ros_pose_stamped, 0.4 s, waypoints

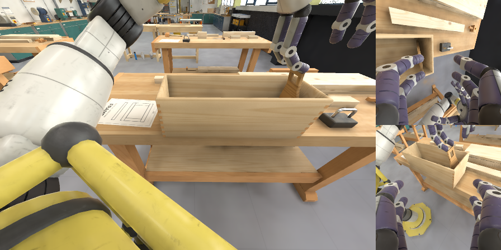R 540 -277 255, 21 81 -55, 93 -34 -15, 202, tips 29 -117 235, 29 116 235, -29 116 235, -29 -116 235. L 720 -56 287, 31 -50 -81, 43 -68 59, 88, tips 29 57 235, 29 -56 234, -29 -56 235, -29 58 235. Camera 156 45 382, 61 39 -69, 54 -84 0
right_pose: {position: {x: 0.5401, y: -0.2774, z: 0.2555}, orientation: {x: -0.743, y: -0.474, z: -0.345, w: 0.324}}
right_gripper: {position: 0.2017}
right_thumb: {thumb_x: 0.0295, thumb_y: -0.1166, thumb_z: 0.2346}
right_index: {index_x: 0.0295, index_y: 0.1164, index_z: 0.2347}
right_middle: {middle_x: -0.0295, middle_y: 0.1164, middle_z: 0.2347}
right_ring: {ring_x: -0.0295, ring_y: -0.1164, ring_z: 0.2347}
left_pose: {position: {x: 0.7203, y: -0.0562, z: 0.2870}, orientation: {x: 0.913, y: 0.263, z: 0.083, w: 0.300}}
left_gripper: {position: 0.0880}
left_thumb: {thumb_x: 0.0295, thumb_y: 0.0574, thumb_z: 0.2347}
left_index: {index_x: 0.0295, index_y: -0.0562, index_z: 0.2342}
left_middle: {middle_x: -0.0295, middle_y: -0.0559, middle_z: 0.2346}
left_ring: {ring_x: -0.0295, ring_y: 0.0577, ring_z: 0.2351}

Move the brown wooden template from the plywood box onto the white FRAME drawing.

right_pose: {position: {x: 0.5406, y: -0.2780, z: 0.2562}, orientation: {x: -0.742, y: -0.473, z: -0.346, w: 0.324}}
right_index: {index_x: 0.0295, index_y: 0.1163, index_z: 0.2347}
right_middle: {middle_x: -0.0295, middle_y: 0.1163, middle_z: 0.2347}
left_pose: {position: {x: 0.7454, y: -0.0943, z: 0.2924}, orientation: {x: 0.905, y: 0.253, z: 0.093, w: 0.330}}
left_gripper: {position: 0.0921}
left_thumb: {thumb_x: 0.0295, thumb_y: 0.0575, thumb_z: 0.2347}
left_index: {index_x: 0.0295, index_y: -0.0604, index_z: 0.2354}
left_middle: {middle_x: -0.0295, middle_y: -0.0609, middle_z: 0.2346}
left_ring: {ring_x: -0.0295, ring_y: 0.0577, ring_z: 0.2348}
